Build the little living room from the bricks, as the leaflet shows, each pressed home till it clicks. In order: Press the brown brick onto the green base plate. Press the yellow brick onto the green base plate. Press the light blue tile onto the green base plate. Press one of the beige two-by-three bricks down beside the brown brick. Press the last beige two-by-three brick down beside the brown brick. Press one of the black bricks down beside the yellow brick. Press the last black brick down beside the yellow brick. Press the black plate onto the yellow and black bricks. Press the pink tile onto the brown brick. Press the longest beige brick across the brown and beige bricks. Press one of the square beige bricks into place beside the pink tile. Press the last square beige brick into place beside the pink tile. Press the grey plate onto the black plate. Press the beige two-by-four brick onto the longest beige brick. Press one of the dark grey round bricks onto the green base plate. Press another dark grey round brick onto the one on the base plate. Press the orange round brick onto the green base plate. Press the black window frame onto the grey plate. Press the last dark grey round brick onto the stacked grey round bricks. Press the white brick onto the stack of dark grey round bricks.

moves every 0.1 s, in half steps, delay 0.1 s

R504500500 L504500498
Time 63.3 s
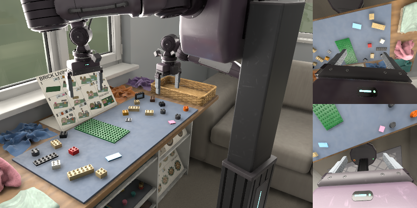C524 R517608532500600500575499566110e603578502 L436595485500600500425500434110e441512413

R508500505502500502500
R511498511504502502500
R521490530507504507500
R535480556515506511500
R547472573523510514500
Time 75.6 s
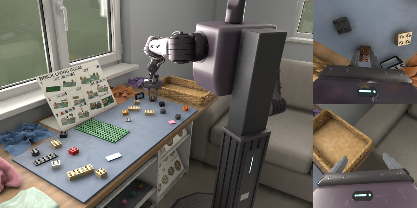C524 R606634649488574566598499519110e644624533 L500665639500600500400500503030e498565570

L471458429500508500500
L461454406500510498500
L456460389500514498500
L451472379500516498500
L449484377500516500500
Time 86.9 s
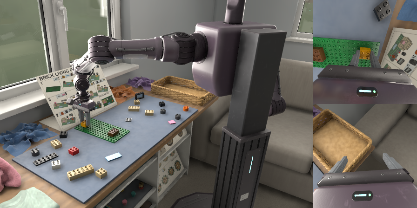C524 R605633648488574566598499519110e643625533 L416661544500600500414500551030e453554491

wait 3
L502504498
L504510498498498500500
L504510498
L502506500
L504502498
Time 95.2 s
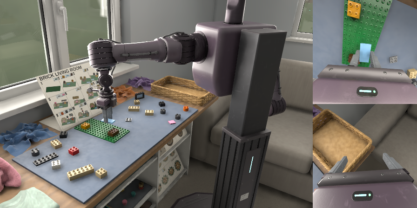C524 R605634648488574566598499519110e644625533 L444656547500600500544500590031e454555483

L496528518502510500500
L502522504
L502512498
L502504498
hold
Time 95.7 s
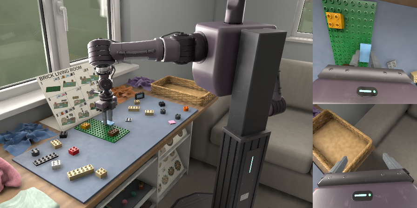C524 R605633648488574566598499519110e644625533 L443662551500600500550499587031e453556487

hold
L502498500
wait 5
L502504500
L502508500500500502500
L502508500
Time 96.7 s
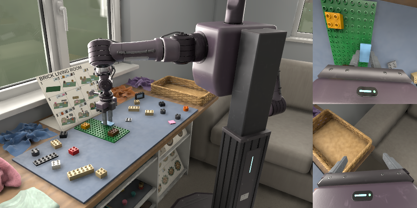C524 R605633648488574566598499519110e644625533 L443664551500600500550500587031e453557488

L502506502
L502502502
L504500502
L500500502
L496500500e497492508
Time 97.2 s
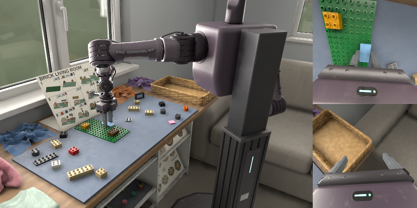C524 R605633648488574566598499519110e644624533 L443665552500600500550500587031e453557489

L498500496e500494504
L503498492
L507498493
L508500497
L504502502
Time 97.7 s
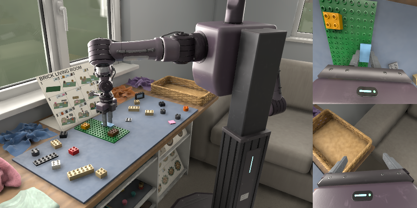C524 R605633648488574566598499519110e644624533 L443665551500600500550500587031e453556488

L502504504
L500510502
L500514502
L500514502
hold
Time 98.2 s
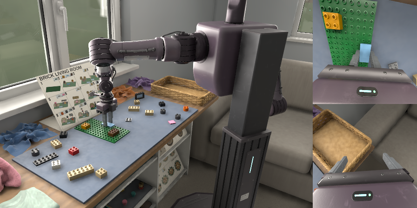C524 R606633648487574566598499519110e644624533 L443665551499600500550500587031e453556490

L500514500
hold
L500512500500500500514
L502506500500500500504
L502498498502500500508
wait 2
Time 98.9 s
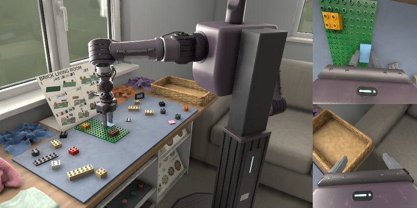C524 R605634649488574566598499519110e644624533 L443665551500600500550500587045e453556489

L504494498500500500500
hold
L502492500
L502490500
L502490498
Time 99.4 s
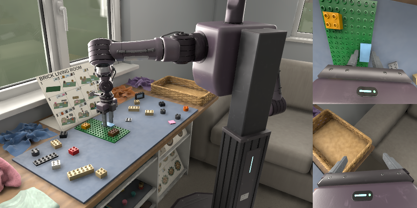C524 R605633648488574566598499519110e644624533 L443664551500600500550500587039e453556488

L502492496
L502494498
L502496498
hold
L502498500500500500473
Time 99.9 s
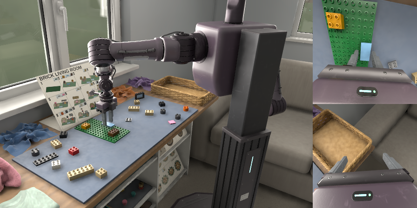C524 R605633648488574566598499519110e644624533 L443663551500600500550500587039e453556487

hold
hold
hold
hold
hold
L502500498
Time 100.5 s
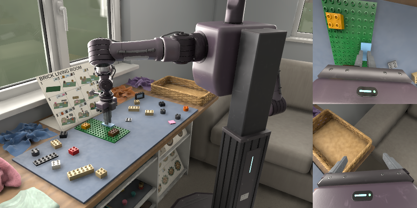C524 R605633648488574566598499519110e644624533 L443663551500600500550500587012e453556488

L502502498
L502506498
L502510500
L502514500
L502522500
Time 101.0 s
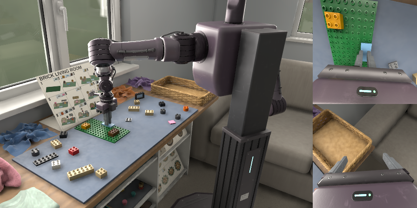C524 R606633648488574566598499519110e644624533 L443664551500600500550500587012e453556488

L502528498
L500526498
L502522498
L502512498
L502500498
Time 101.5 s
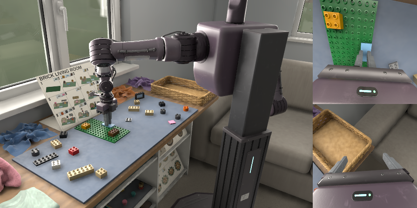C524 R606634648488574566598499519110e644624533 L443665551499600500550500587012e453556489

L502498498
hold
L502498498
hold
hold
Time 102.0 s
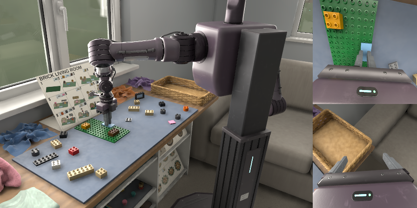C524 R605633648488574566598499519110e644624533 L443665551500600500550500587012e453556488

hold
L502492500
L506484501500502500500
L517472510500508500500
L532462521500516500540
L555464539500530500540
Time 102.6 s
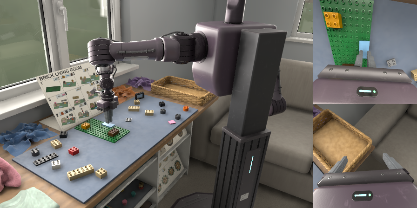C524 R605633648488574566598499519110e644624533 L446659553500600500555500583012e453555488

L575472553500542500540
L587484562498548500540e491490570
L592492565498552500540e496490584
L594496565500552500539e502498589
L595500563500552500500e507500591
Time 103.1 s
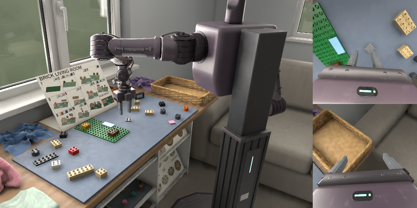C524 R605634648488574566598499519110e644624533 L469656570500600499586500551054e452554506

L595500563500552500500e515500598
L590500565500550500500e523502599
L581506558500546500500e526502589
L572510549502540498500
L549512535502528498500
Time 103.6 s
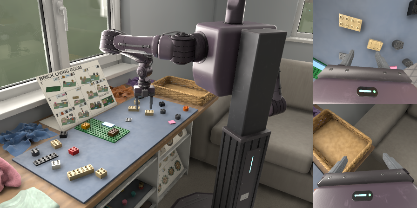C524 R606634649488574566598499519110e644625533 L492657586500600500600500507065e458554531

L530512519500516500500
L515510507500508500500
hold
L500502500
hold
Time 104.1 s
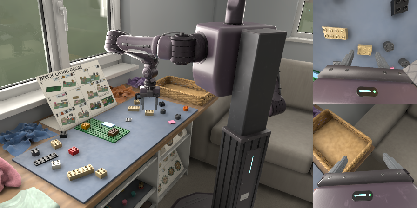C524 R605633648488574566598499519110e644625533 L496660589500600500600500499065e460556535

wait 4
L500498496
hold
hold
hold
L500508498
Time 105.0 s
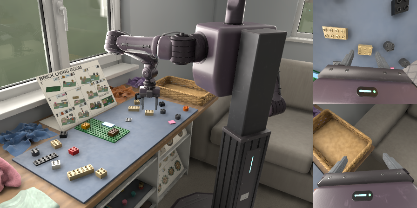C524 R605634648488574566598499519110e644625533 L496660589500600500600500499065e460556535

L498516498
L498522498
L500524498502500500460
L502518498502502500460
L500510498500502500460
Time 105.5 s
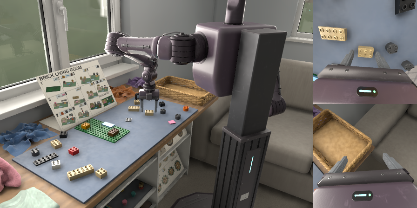C524 R605634648488574566598499519110e644625533 L495665589500600500600500499065e460559536

L502502498500500500500
L502500498
L500498500500500500460
L500498500500500500490
L502498498500500500490
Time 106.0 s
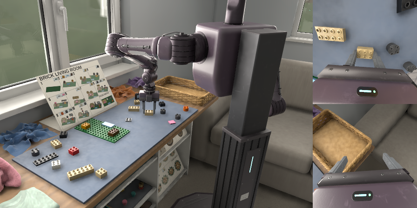C524 R605634648488574566598499519110e644625533 L495666589500600500600500499046e460559536

L502500498500500500490
hold
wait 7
L497492494500496500500
L492482483500492500500
L480468460502482500500
